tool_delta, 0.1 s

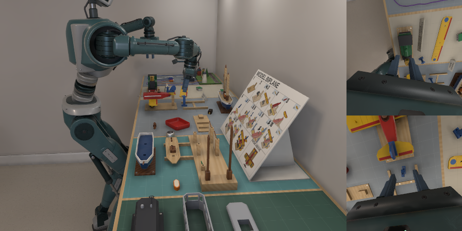R 53 402 1521, -23 97 -2, -6 1 100, 46. L -151 269 1829, -1 100 0, 96 0 -28, 26. Base. Camera 500, -1 34 94, 100 2 0

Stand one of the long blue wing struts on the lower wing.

R500500500500500501500 L500500500 B500500500
